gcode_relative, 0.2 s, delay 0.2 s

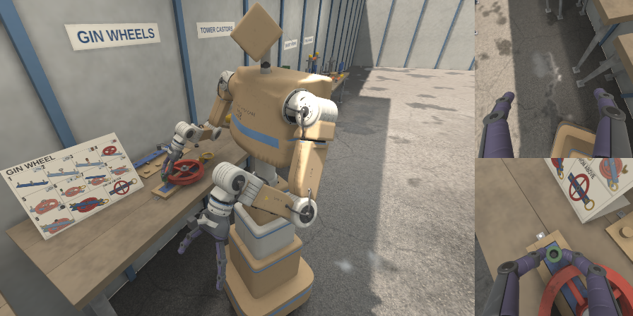R 439 -203 90, 56 -4 -83, -7 -100 0, 19, tips 0 -18 145, 0 17 146. L 462 375 163, 51 19 -84, 34 -94 0, 126, tips 0 75 146, 0 -74 147. Base. Camera 527 735 678, -39 -77 -51, -88 48 -4

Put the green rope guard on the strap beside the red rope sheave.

T1 G91 G1 X0.6 Y0.6 Z-16.0 A0.0 B0.0 C0.0 S4.1
